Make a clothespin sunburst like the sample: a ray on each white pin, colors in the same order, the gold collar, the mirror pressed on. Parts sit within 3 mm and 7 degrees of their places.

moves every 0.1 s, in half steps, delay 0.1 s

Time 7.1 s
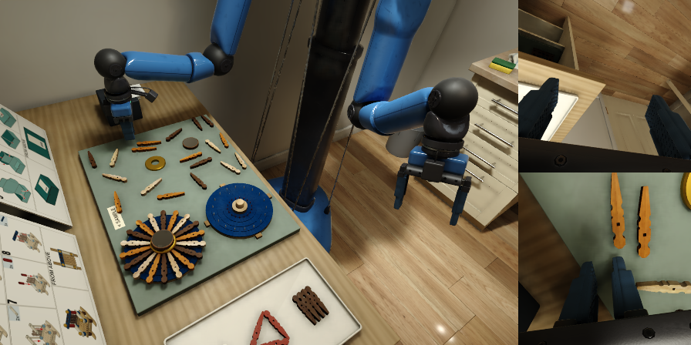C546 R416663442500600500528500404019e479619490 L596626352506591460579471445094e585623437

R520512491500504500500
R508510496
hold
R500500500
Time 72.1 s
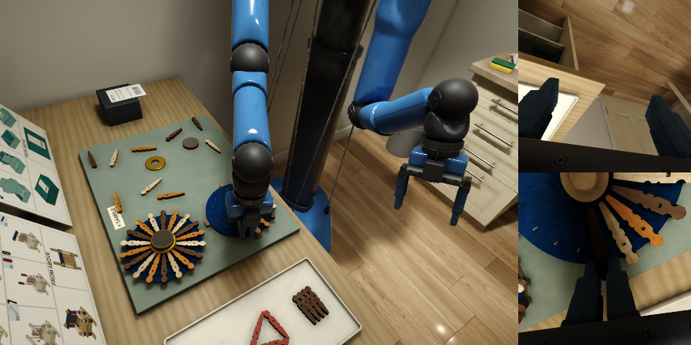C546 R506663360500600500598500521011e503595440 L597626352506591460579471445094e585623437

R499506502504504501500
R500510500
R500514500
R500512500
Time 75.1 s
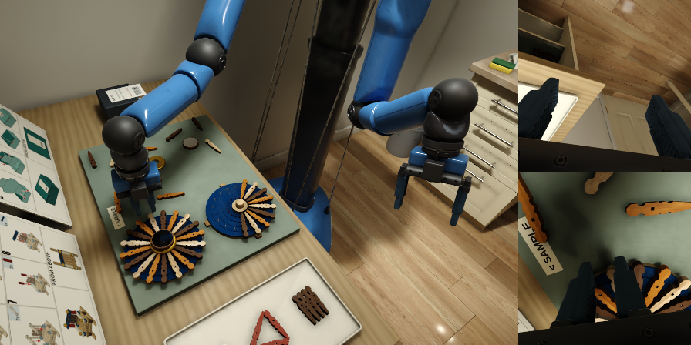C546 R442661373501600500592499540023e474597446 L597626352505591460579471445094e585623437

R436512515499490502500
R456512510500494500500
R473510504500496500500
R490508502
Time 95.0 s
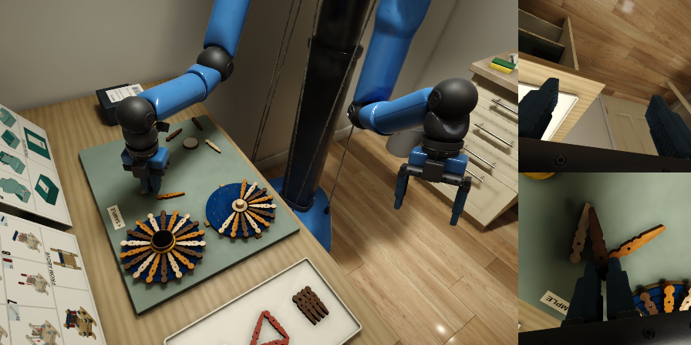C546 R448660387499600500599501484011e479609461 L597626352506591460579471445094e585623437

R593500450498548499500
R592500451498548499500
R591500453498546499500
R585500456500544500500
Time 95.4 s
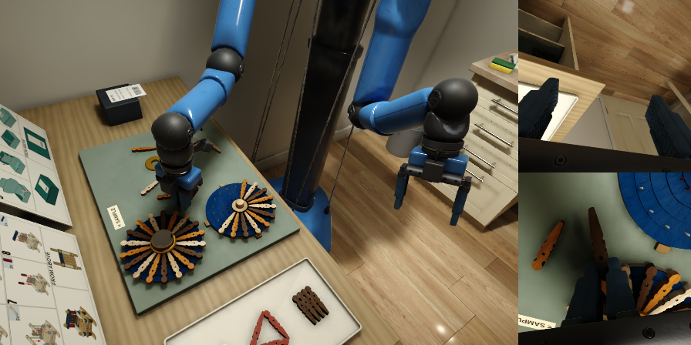C546 R469661376499600500587501450011e486607454 L597626352506591460579471445094e585623437

R571500460500538500500
R557502469498530499500
R539504481498522499500
R522504489498512499500
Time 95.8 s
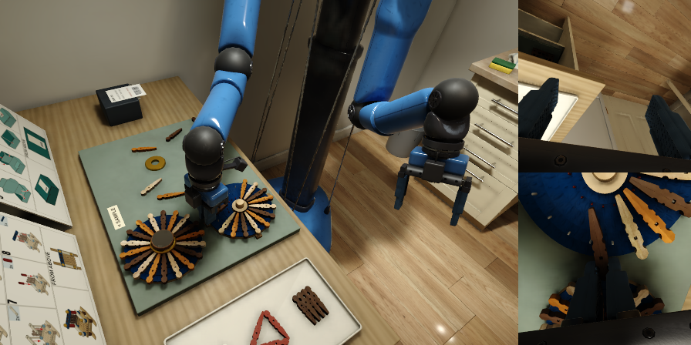C546 R483661368499600500570500429011e492602448 L597626352506591460579471445094e585623437

R508504496500506500500
R501504498
R500504500
hold
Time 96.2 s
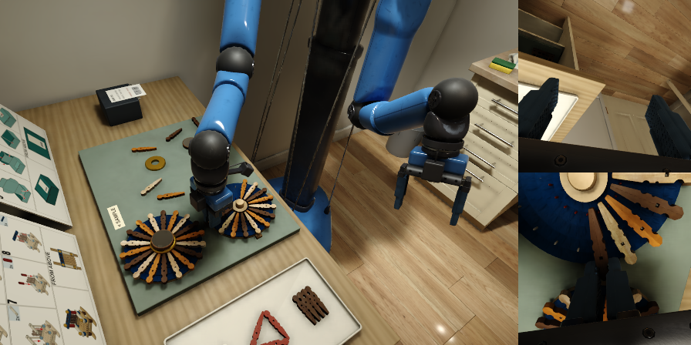C546 R485662367499600500567500426011e494601446 L597626352506591460579471445094e585623437

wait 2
R499502502
R499506502500498500500
R499508502
R500508500
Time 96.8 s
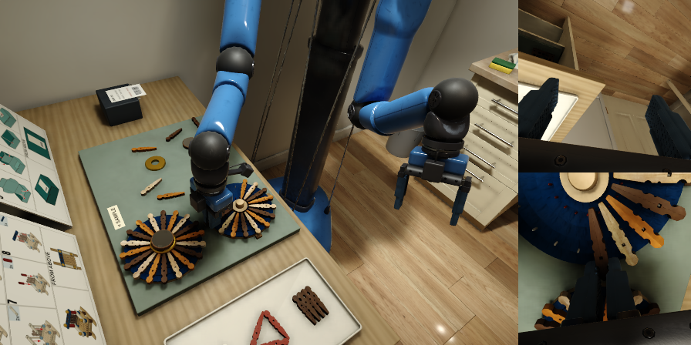C546 R485663367499600500568500427011e494602447 L597626352506591460579471445094e585623437

R500512500
R500512500
R502508501
hold
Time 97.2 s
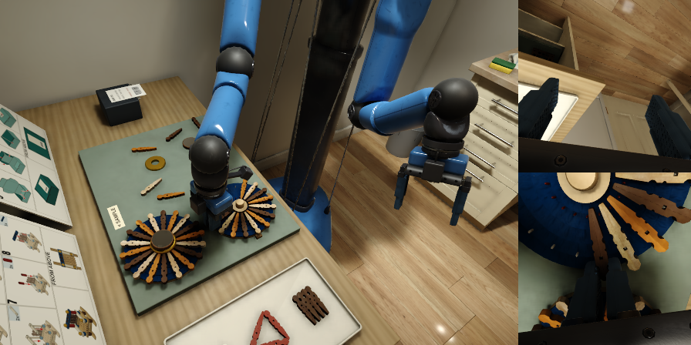C546 R485666367499600500568500427011e494601446 L597626352506591460579471445094e585623437

hold
R500500500500500500510
R500500500500500500505
hold
hold
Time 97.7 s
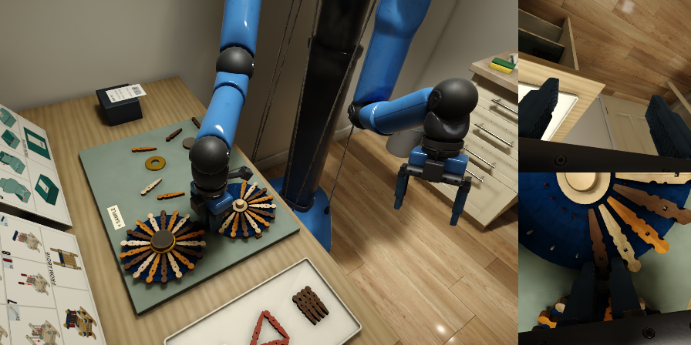C546 R485666367499600500568500427020e494601446 L597626352506591460579471445094e585623437

R500492500
R500478500
R481474510500502500500
R449482531500506500500
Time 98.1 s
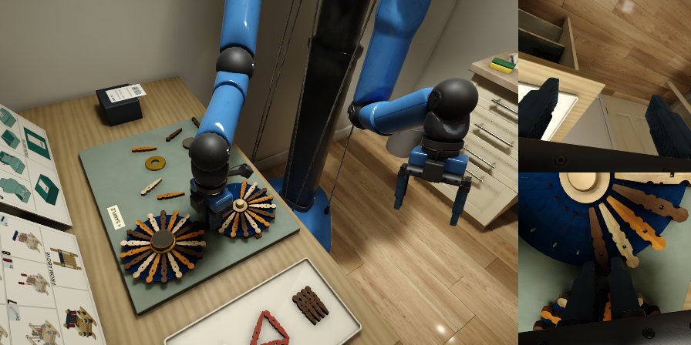C546 R485663367499600500568500427016e494602447 L597626352506591460579471445094e585623437

R424490546501514498507
R410496553501524498500
R407500553500528500500
R410504553500528500500
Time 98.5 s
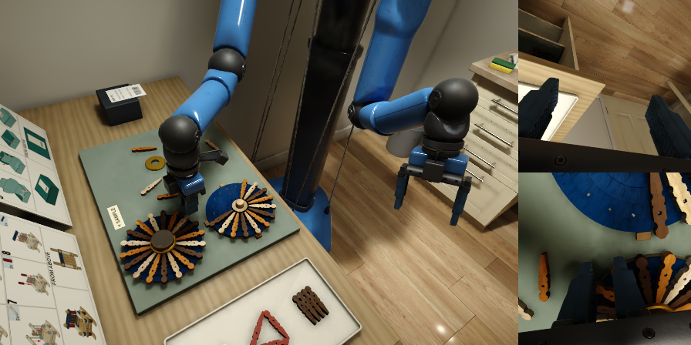C546 R468661377500600500557500418023e488606454 L597626352505591460579471445094e585623437

R421508546500530500500
R435512538500530500500
R454514527502526501500
R473514514500518503500
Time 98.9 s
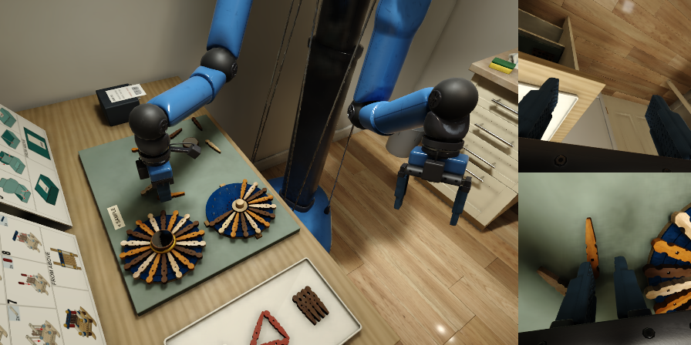C546 R451663387501600500538500407023e482609460 L597626352505591460579471445094e585623437

R486510507499510502500
R497504503500504500500
hold
hold
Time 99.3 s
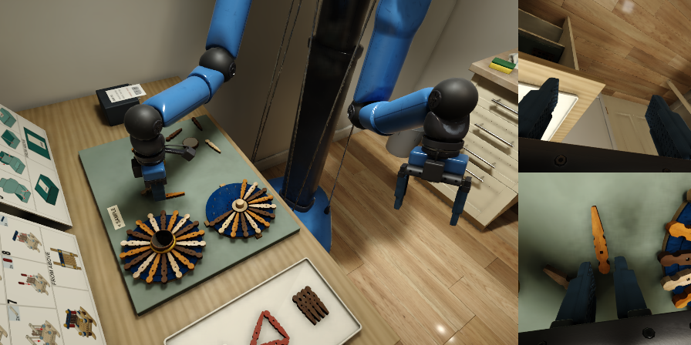C546 R449665388500600500531500405023e481610462 L597626352506591460579471445094e585623437

hold
R498508499500502500500
R497518500500506500500
R499518502
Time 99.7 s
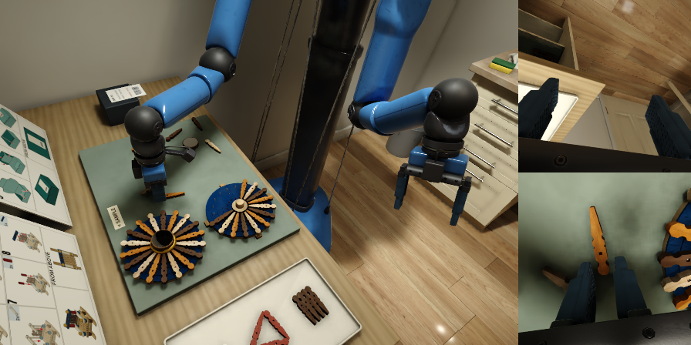C546 R449666388500600500530500405023e481610462 L597626352506591460579471445094e585623437

R500512500
hold
hold
R500500500500500500477
hold
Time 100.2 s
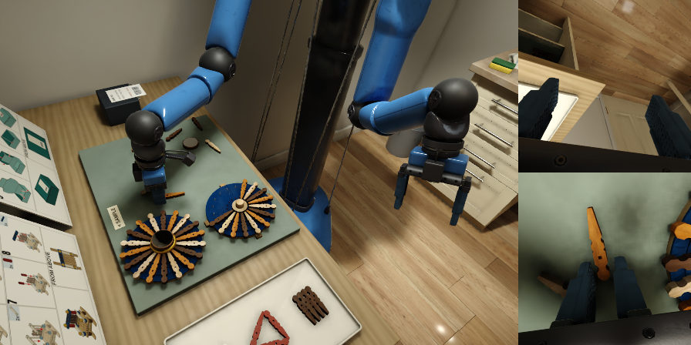C546 R449669388500600500529500404023e480610462 L597626352506591460579471445094e585623437

hold
hold
hold
hold
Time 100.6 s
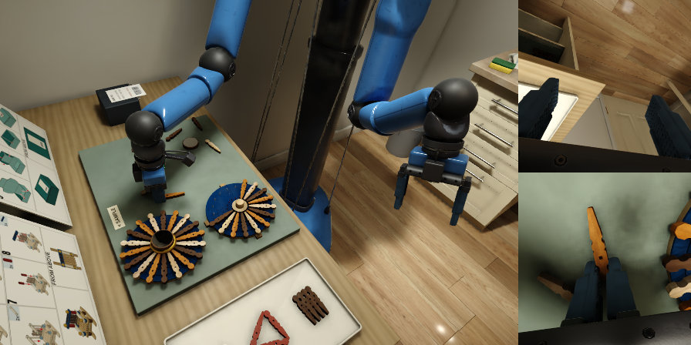C546 R449669388500600500529500404011e480610461 L597626352506591460579471445094e585623437

R500496500
R502486501
R506476499
R527470489
R553466476500498500500
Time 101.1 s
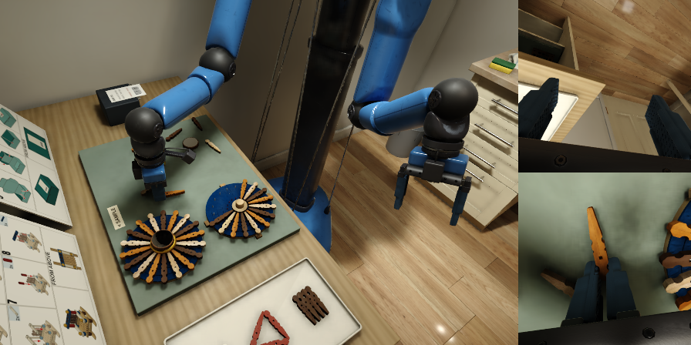C546 R449666388500600500529500404011e481610462 L597626352506591460579471445094e585623437

R574474467500494500500
R584486460500492500500
R584494460500494500500
R578500465500494500500
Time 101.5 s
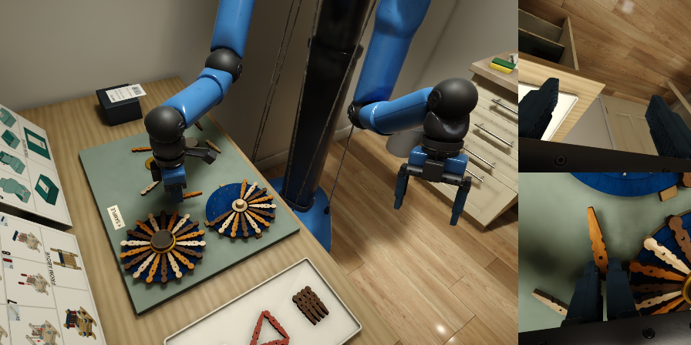C546 R464661381500600500532500405011e486609458 L597626352506591460579471445094e585623437

R565502471498492499500
R550502477498494499500
R533504485500496500500
R519506492500496500500
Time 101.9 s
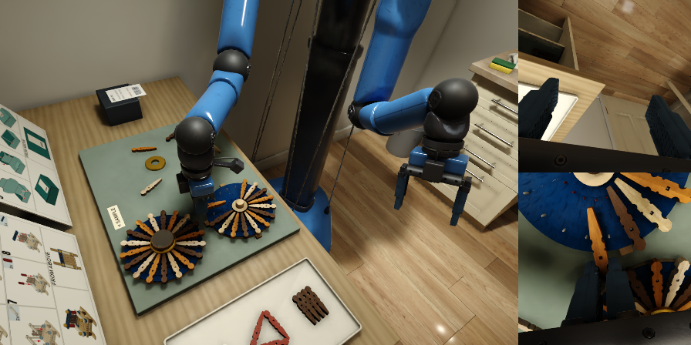C546 R479661374500600500537500407011e491607454 L597626352506591460579471445094e585623437

R508504496
R501504498
hold
R499502502
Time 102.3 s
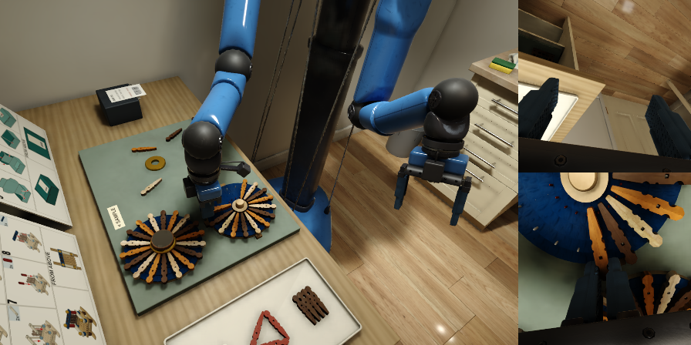C546 R481662373500600500538500408011e492606453 L597626352506591460579471445094e585623437

hold
hold
hold
R500502500
R500504500500502500500
